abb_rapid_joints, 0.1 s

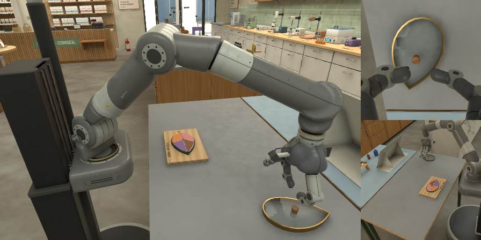R joints 43 41 15 74 -33 80 -130, 603 -358 86, -1 1 -100, 17 99 1, 30, tips 0 -28 158, 30 124 157, 0 25 160, -30 123 159. Torso joints 678. Base. Camera 166 -755 570, 23 87 -44, 96 -27 -3
MoveAbsJ [42.8,40.6,15.1,73.9,-32.9,79.9,-130.4], vmax, fine, tool0;
g_MoveTo 30.1;
Set_thumb [0.0,-28.0,157.6];
Set_index [30.3,124.4,157.0];
Set_middle [0.0,25.4,160.0];
Set_ring [-30.3,122.9,158.7];
Set_torso [677.6];
Set_base [0.0,0.0,0.0];

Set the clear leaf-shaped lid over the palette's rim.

MoveAbsJ [42.6,42.1,14.5,72.2,-33.0,79.4,-129.1], vmax, fine, tool0;
Set_thumb [0.0,-28.5,158.4];
Set_index [30.3,124.5,157.6];
Set_middle [0.0,25.4,159.4];
Set_ring [-30.3,125.5,156.1];
